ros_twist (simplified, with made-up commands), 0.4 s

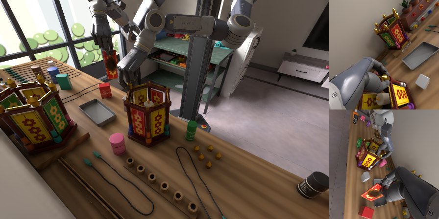R 528 -246 1052, 0 0 -100, 70 71 0, 0, tips 15 39 123, 23 50 125, 6 51 125, -10 43 56, -22 42 51. L 628 -62 992, 0 0 -100, -94 34 0, 10, tips 15 -34 124, 23 -59 125, 6 -60 125, -10 -43 56, -22 -42 51. Base. Camera 1035 294 1307, -69 -34 -64, -47 88 4

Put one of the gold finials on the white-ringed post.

right_twist: {linear: {x: 0.000, y: 0.000, z: 0.000}, angular: {x: 0.00, y: 0.00, z: 0.00}}
right_gripper: {position: 0.000}
right_thumb: {thumb_x: 0.000, thumb_y: 0.000, thumb_z: 0.000}
right_index: {index_x: 0.000, index_y: 0.000, index_z: 0.000}
right_middle: {middle_x: 0.000, middle_y: 0.000, middle_z: 0.000}
right_ring: {ring_x: 0.000, ring_y: 0.000, ring_z: 0.000}
right_little: {little_x: 0.000, little_y: 0.000, little_z: 0.000}
left_twist: {linear: {x: 0.000, y: 0.000, z: 0.000}, angular: {x: 0.00, y: 0.00, z: 0.00}}
left_gripper: {position: 0.018}
left_thumb: {thumb_x: -0.002, thumb_y: 0.037, thumb_z: 0.007}
left_index: {index_x: 0.003, index_y: -0.020, index_z: 0.003}
left_middle: {middle_x: 0.000, middle_y: -0.026, middle_z: 0.005}
left_ring: {ring_x: 0.000, ring_y: 0.000, ring_z: 0.000}
left_little: {little_x: 0.000, little_y: 0.000, little_z: 0.000}
cmd_vel: {linear: {x: 0.000, y: 0.000}, angular: {z: 0.000}}
